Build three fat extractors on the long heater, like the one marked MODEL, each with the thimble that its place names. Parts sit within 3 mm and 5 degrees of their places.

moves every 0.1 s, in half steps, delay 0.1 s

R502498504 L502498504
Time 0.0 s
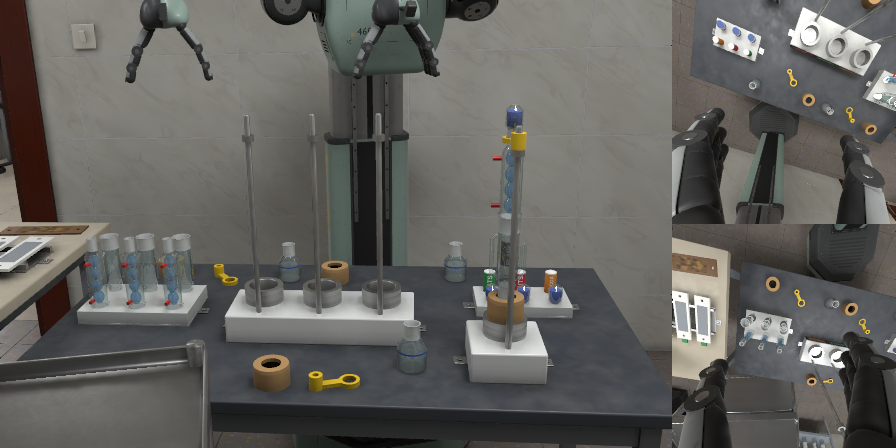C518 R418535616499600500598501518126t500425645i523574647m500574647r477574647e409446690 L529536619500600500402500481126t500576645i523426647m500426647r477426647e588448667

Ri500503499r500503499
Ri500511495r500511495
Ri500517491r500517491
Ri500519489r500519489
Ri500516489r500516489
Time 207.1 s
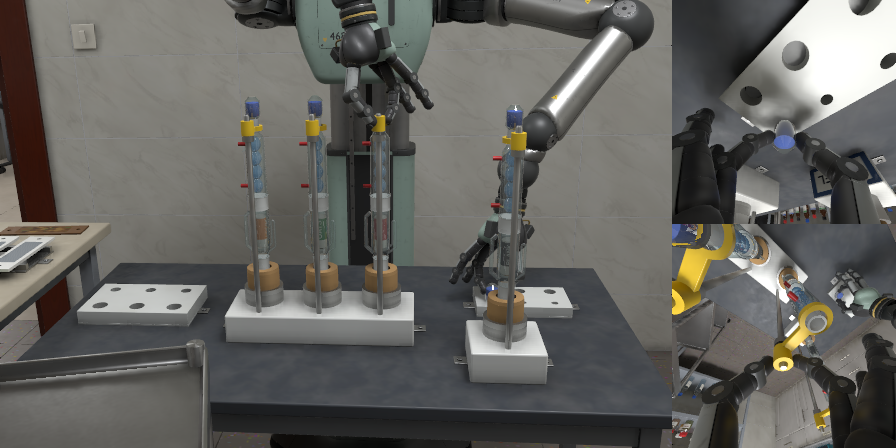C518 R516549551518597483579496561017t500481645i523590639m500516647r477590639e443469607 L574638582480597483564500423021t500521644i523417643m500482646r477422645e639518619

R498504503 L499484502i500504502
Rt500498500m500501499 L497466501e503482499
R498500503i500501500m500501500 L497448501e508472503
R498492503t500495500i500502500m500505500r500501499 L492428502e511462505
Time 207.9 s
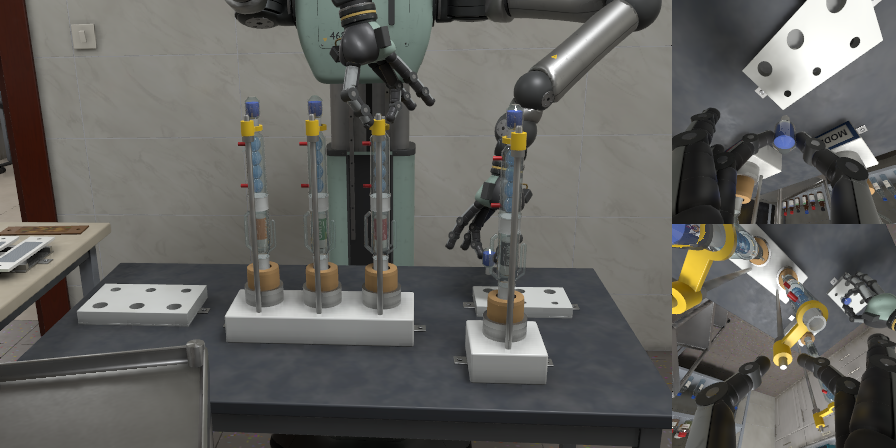C518 R516547552518597483579496561032t500474645i523595635m500524647r477597634e443468608 L571617581480596483564500423020t500521644i523422645m500482646r477422645e643507621

R466442547t500497500i500504496m500504499r500502498e464456531 L465396495e485452483
R450450565t500493500m500507499r500503498e445452542 L463396494e482448480
R439462579t500490500i500502498m500510500e429468544 L462396496e479450481
R432476589t500488500m500511500e419484544 L460394495e476450481
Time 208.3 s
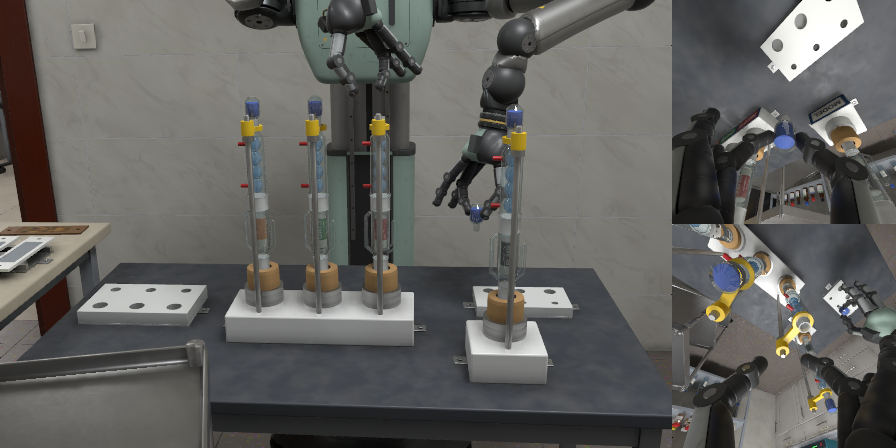C518 R510535560519597482579496561039t500471645i523601630m500528646r477596635e434459614 L563594579480596483564500423020t500521644i523422645m500482646r477422645e641497619

R431488591t500488500m500511500r500504497e419500541 L460398495e475448483
R430504588502500501500t500488500m500511500r500504496e418520536 L460396492e471446482
R430526578t500487500m500512500r500504496e421530534 L458398493e468446483
R430546566t500487500m500512500r500503497 L457400492e465448484
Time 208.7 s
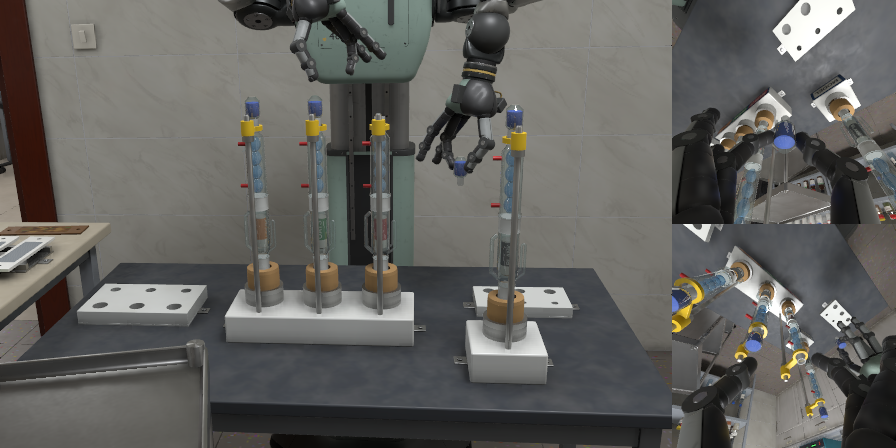C518 R495532579519597482579496561065t500458645i523602629m500541647r477599632e415459624 L555572578480596483564500423020t500521644i523422645m500482646r477422645e636486616

R432562557t500487500m500512500 L454402490e458444483
R435576550t500490500m500510500 L447404488e451432486
R439584543500502500500m500506500 L442408485e446426490
R442588535 L436416483e439436487
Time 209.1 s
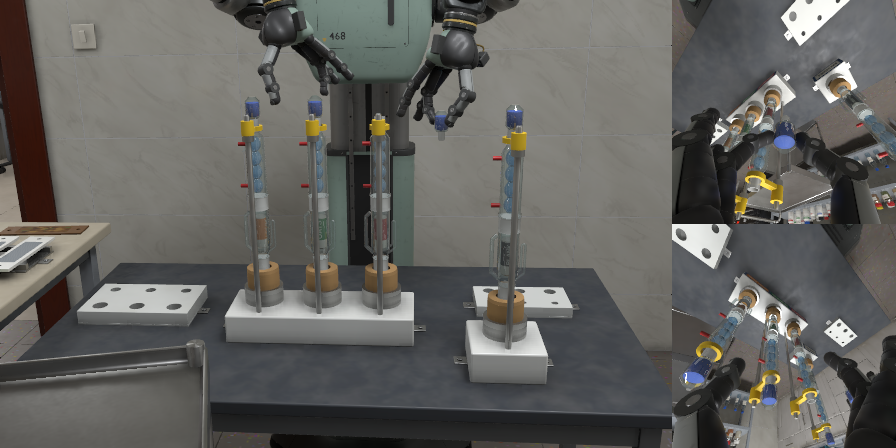C518 R481545591519597483579496561094t500444645i523602629m500555647r477602629e399467632 L545550575480596483564500423020t500521644i523422645m500482646r477422645e628473613

R446590529 L433430481e432448483
R450592524 L434448479500502500500e431450487
R452596521 L437464479e433458488
R453596519 L443478481e440474485
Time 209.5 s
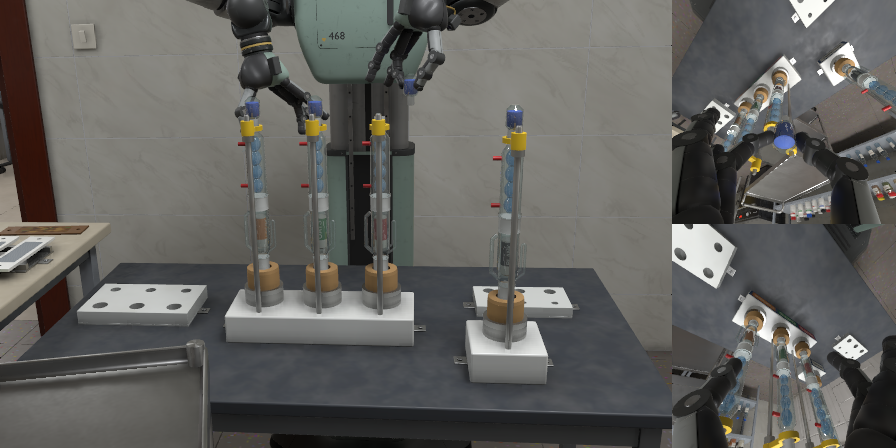C518 R468565598518597483580496560099t500441645i523602629m500558647r477602629e389480637 L531535570480597483563500423020t500521644i523422645m500482646r477422645e614460610

R455596516 L450488485
R460590512 L464502490
R467580509 L482516495
R476564507 L496520499
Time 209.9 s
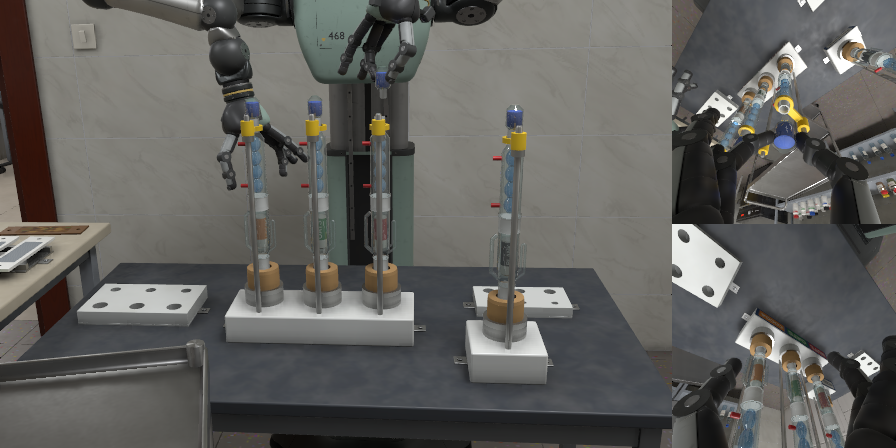C518 R458586601518597483580495560099t500441645i523602629m500558647r477602629e382493643 L519533566480597483563500422020t500521644i523422645m500482646r477422645e602456607

R480552508 L502516501
R487536505 L503508502
R491522503 L502504504
R494512501
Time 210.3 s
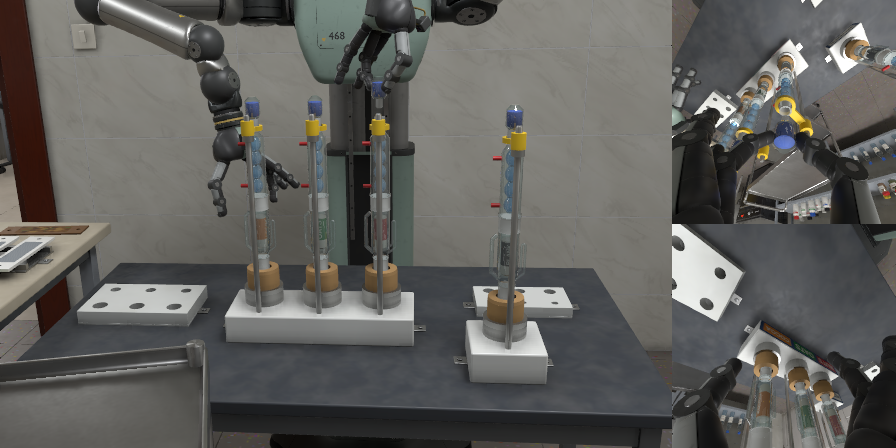C518 R453598602518597483580496560099t500441645i523602629m500558647r477602629e380500646 L518536566480596483563500422020t500521644i523422645m500482646r477422645e602458606

hold
hold
R503498502
hold
hold
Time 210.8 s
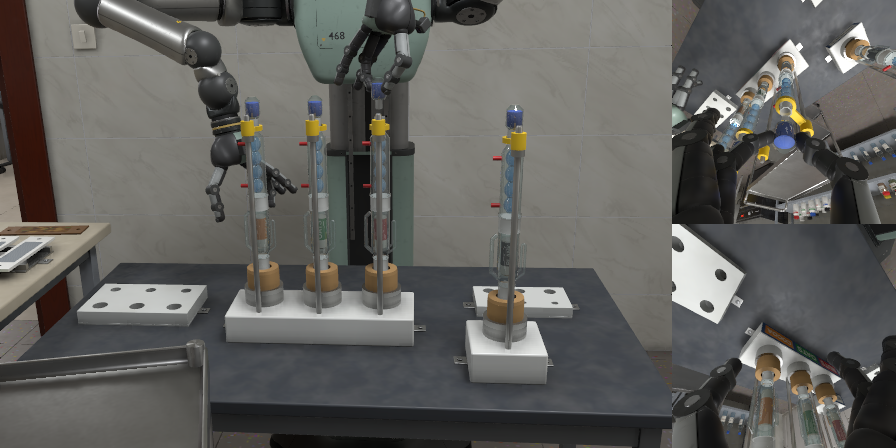C518 R452600602518597483580496560099t500441645i523602629m500558647r477602629e380501647 L518537566480596483563500422020t500521644i523422645m500482646r477422645e602458606

hold
R506498502 L506500502
hold
hold
hold
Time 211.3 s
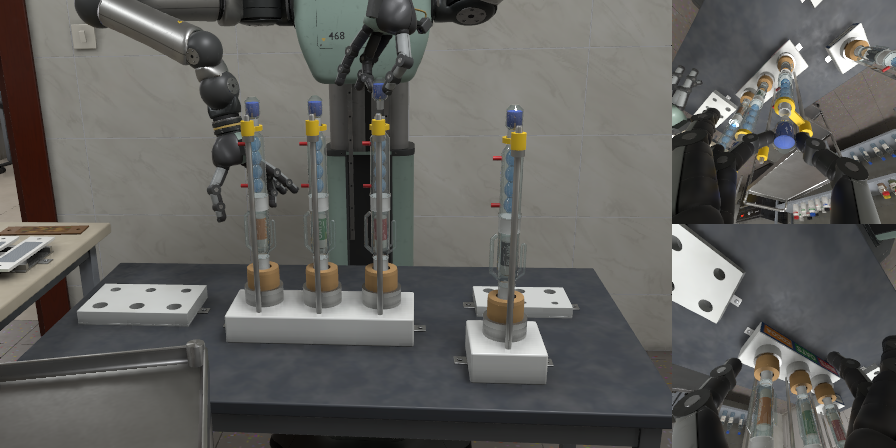C518 R453600602518597483580496560099t500441645i523602629m500558647r477602629e380501646 L519537566480596483563500422020t500521644i523422645m500482646r477422645e602458606

hold
L501504503502500501500
L501510503
L502512501501500503500
L502512501501500503500
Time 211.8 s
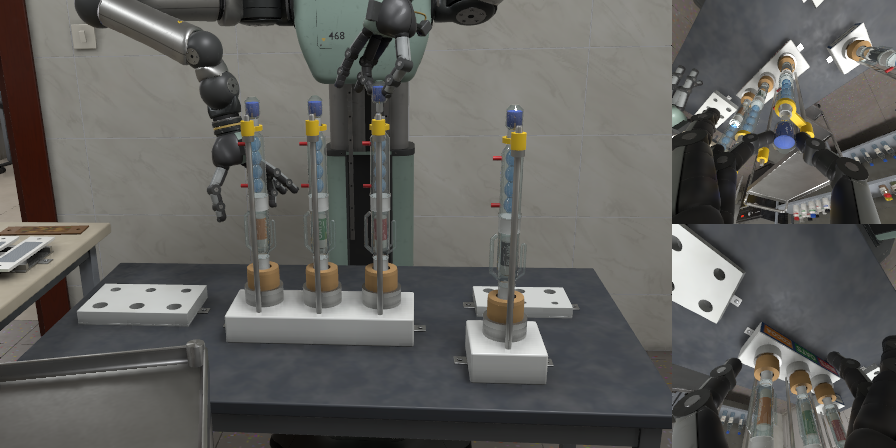C518 R453600602518597483580496560099t500441645i523602629m500558647r477602629e380501646 L519538566479596484563501422020t500521644i523422645m500482646r477422645e602459605

L502514501
L501516503
L502510504
hold
